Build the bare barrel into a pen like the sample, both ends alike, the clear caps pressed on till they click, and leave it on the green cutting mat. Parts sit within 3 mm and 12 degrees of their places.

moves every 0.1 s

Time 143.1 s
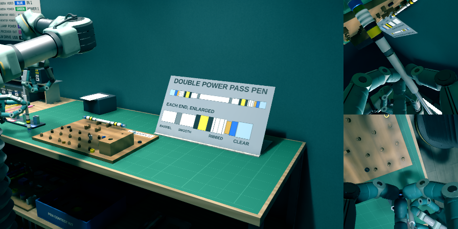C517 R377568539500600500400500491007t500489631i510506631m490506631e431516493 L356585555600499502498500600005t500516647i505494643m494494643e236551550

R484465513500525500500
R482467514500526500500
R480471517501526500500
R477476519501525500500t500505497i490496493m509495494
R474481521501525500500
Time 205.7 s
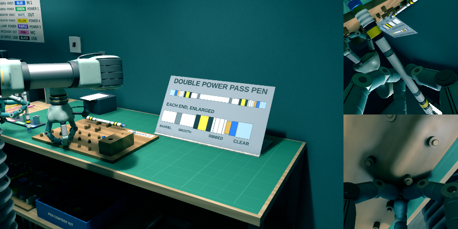C517 R402612521499600500446500416007t500489631i510506631m490506631e453540474 L356585555600499502498500600005t500516647i505494643m494494644e236551550

Ri491495494
R500498499
R500494499
R500485499i492495494m509495493
R500475499
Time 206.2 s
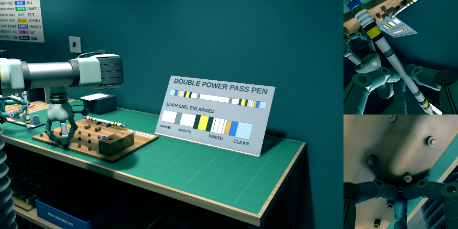C517 R402610521499600500446500416006t500489632i510506631m490506632e453540474 L356585555600499502498500600005t500516647i505494643m494494644e236551550

R497466501500504500500t500505496
R492459505500510500500i492496494m508495494
R485456511500517500500
R479455515500521500500t500505497i493496495
R476457518500523500500
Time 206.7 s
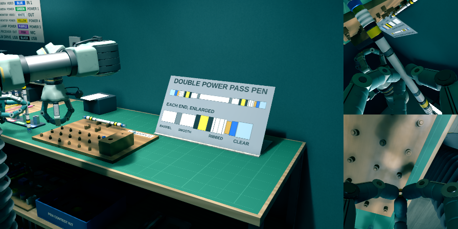C517 R397593525500600501432500427006t500488632i510505631m490506632e451531477 L356585555600499502498500600005t500516647i505494643m494494644e236551550

R474457519500524500500
R475458519500525500500
R474458519500525500500
R475458519500525501500
R474458519500525501500
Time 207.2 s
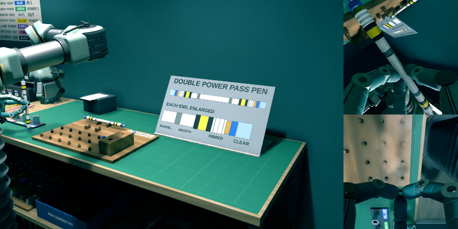C517 R387576533500600500410500456006t500488632i510505631m490505632e441521486 L356585555600499502498500600005t500516647i505494643m494494644e236551550

R475457519500525501500m507496495
R474458519500525500500
R474459520500525500500
R472461521500525500500
R469465523500524500500
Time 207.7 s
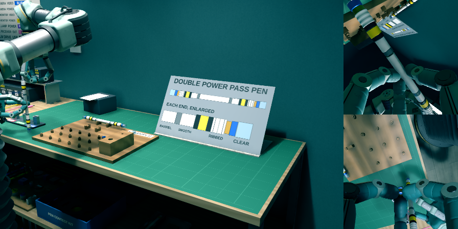C517 R376560542500600500400500490006t500488632i510505631m490505632e428511494 L356585555600499502498500600005t500516647i505494643m494494644e236551550

R466472525500524500500
R464480527501524500500
R464488527501525500500
R468494525501524500500
R473498520501523500500
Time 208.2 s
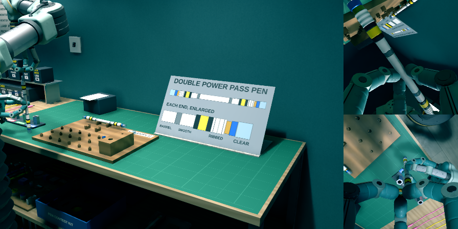C517 R361553553500600500403500525006t500488632i510505631m490505632e409506501 L356585555600499502498500600005t500516647i505494643m494494644e236551550

R481500514501518500500
hold
hold
hold
hold
